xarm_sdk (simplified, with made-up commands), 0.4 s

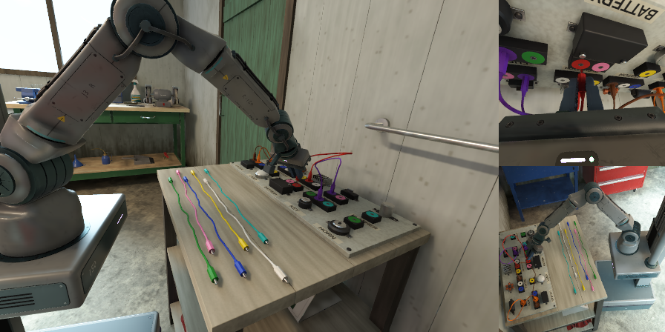R 722 116 69, 53 38 -76, -59 81 -1, 11. Base. Camera 386 -521 318, 24 92 -31, 97 -23 7
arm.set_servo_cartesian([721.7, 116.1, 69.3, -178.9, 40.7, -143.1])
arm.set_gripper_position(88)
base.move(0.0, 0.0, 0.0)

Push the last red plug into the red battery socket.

arm.set_servo_cartesian([721.0, 115.4, 55.8, -179.2, 40.9, -143.5])
arm.set_gripper_position(0)
